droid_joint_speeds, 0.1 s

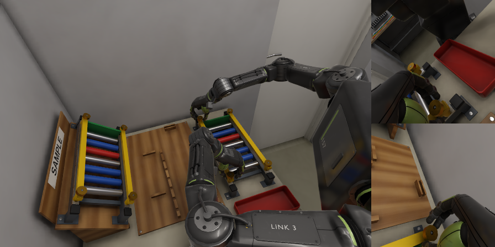R joints 55 57 -63 106 40 -71 59, 532 -294 97, 0 0 -100, 98 -18 0, 28, tips 14 25 124, 24 68 125, 6 67 125, -10 43 56, -22 42 51. L joints 82 14 -98 89 120 -77 -90, 341 -20 95, 0 0 -100, 93 37 0, 29, tips 15 -24 124, 25 -69 126, 6 -68 126, -10 -42 56, -22 -42 51. Torso joints 463. Base. Camera 329 420 782, 26 -67 -70, -95 -31 -6

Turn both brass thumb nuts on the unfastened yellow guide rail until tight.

[0.50, 0.35, -0.62, -0.38, 1.52, 1.20, -2.33, 0.70, 0.011, 0.004, 0.000, 0.000, 0.000, 0.000, 0.000, 0.000, 0.000, 0.000, -0.010, 0.040, 0.000, -0.010, 0.010, 0.10, 0.54, -0.18, 0.73, -0.42, 1.19, 1.74, 0.70, 0.000, 0.000, 0.000, -0.010, 0.015, 0.000, 0.000, 0.000, 0.000, 0.000, 0.000, 0.022, -0.001, 0.010, 0.002, 0.001, 0.000, 0.000, 0.00]
